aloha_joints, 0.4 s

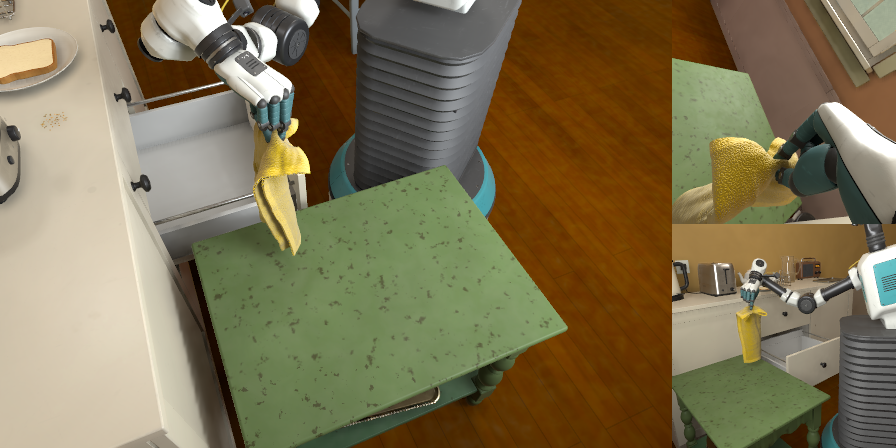R joints 71 6 68 -124 109 107, 625 -56 850, 14 19 -97, -5 98 19, 0, tips 7 35 124, 17 49 125, 6 45 63, -10 43 56, -22 42 51. Torso joints 134. Camera 1096 311 1383, -53 -29 -80, -48 88 0
[1.242, 0.110, 1.189, -2.157, 1.897, 1.862, 0.00, 0.007, 0.035, 0.124, 0.017, 0.049, 0.125, 0.006, 0.045, 0.063, -0.010, 0.043, 0.056, -0.022, 0.042, 0.051, 0.134]

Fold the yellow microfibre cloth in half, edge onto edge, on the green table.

[1.243, 0.110, 1.189, -2.157, 1.897, 1.863, 0.00, 0.016, 0.048, 0.121, 0.020, 0.035, 0.119, 0.006, 0.044, 0.063, -0.010, 0.042, 0.056, -0.022, 0.042, 0.051, 0.134]
